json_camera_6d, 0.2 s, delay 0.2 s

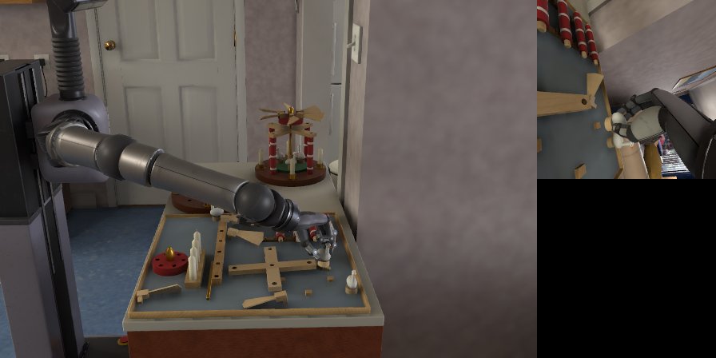R 108 146 1097, 38 87 31, 74 -49 46, 13, tips 13 26 104, 20 52 105, 5 51 106, -8 35 48. Base. Camera 598, -1 -94 -35
{"arm": {"position": [0.108, 0.146, 1.097], "rotation": [-0.550, -0.056, 0.833, 0.741, -0.492, 0.456], "gripper": 0.013, "thumb": [0.013, 0.026, 0.104], "index": [0.020, 0.052, 0.105], "middle": [0.005, 0.051, 0.106], "ring": [-0.008, 0.035, 0.048]}, "base": [0.000, 0.000, 0.000]}

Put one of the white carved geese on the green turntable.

{"arm": {"position": [0.102, 0.137, 1.112], "rotation": [-0.528, -0.095, 0.844, 0.738, -0.542, 0.401], "gripper": 0.000, "thumb": [0.014, 0.045, 0.098], "index": [0.019, 0.045, 0.102], "middle": [0.005, 0.042, 0.102], "ring": [-0.008, 0.035, 0.048]}, "base": [0.000, 0.000, 0.000]}
